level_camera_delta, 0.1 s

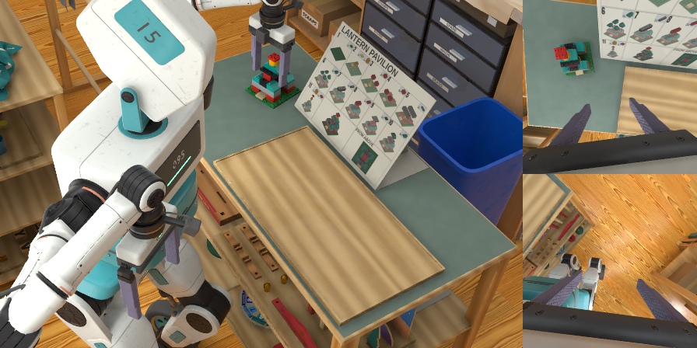R -170 1083 793, 0 100 0, -42 0 -91, 128. L 57 1191 1600, 0 100 0, 71 0 -70, 90. Base. Camera 2146, 2 70 71, 100 -3 0

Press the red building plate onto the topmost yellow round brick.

done
